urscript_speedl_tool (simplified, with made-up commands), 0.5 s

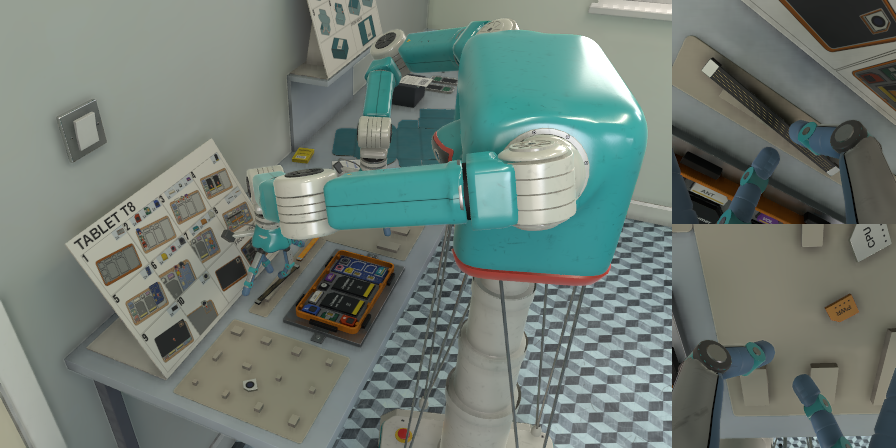R 74 778 1158, -1 100 0, 95 1 32, 23, tips 0 -18 123, 96 0 108, 0 18 123, -96 0 108. L -139 795 972, 1 100 0, -84 1 54, 15, tips 0 14 123, 96 0 109, 0 -14 123, -95 0 110. Base. Camera 837, -1 57 82, 100 1 0

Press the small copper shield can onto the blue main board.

right: speedl(in_tool([0.088, 0.021, 0.038, -0.01, -0.01, 0.43]), a=5)
right: rq_move(208)
right: set_thumb([0.000, 0.000, 0.000])
right: set_index([0.000, 0.000, 0.000])
right: set_middle([0.000, 0.000, 0.000])
right: set_ring([0.000, 0.000, 0.000])
left: speedl(in_tool([0.000, 0.000, 0.000, 0.00, 0.00, 0.00]), a=5)
left: rq_move(225)
left: set_thumb([0.000, 0.000, 0.000])
left: set_index([0.000, 0.000, 0.000])
left: set_middle([0.000, 0.000, 0.000])
left: set_ring([0.000, 0.000, 0.000])
set_base([0.000, 0.000, 0.000])
